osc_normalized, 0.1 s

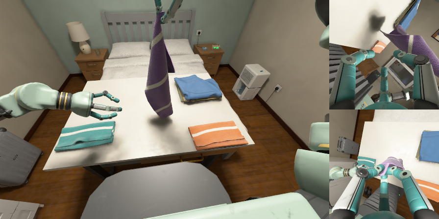R 578 -70 1343, 41 39 -83, -26 -82 -51, 0, tips 0 -7 147, 1 9 145, -7 4 148. L 472 141 1059, 20 -82 -54, 94 0 34, 50, tips 0 33 146, 29 -17 146, -29 -16 146. Base. Head -8 48. Camera 104 -10 1433, 66 -9 -74, -14 -99 0

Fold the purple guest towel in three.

[0.010, -0.002, -0.001, -0.041, -0.060, 0.016, 0.41, 0.000, 0.000, 0.000, 0.000, 0.000, 0.000, 0.000, 0.000, 0.000, 0.000, 0.000, 0.000, 0.000, 0.000, 0.000, 0.30, 0.000, 0.000, 0.000, 0.000, 0.000, 0.000, 0.000, 0.000, 0.000, 0.000, 0.000, 0.000, 0.000, 0.000]
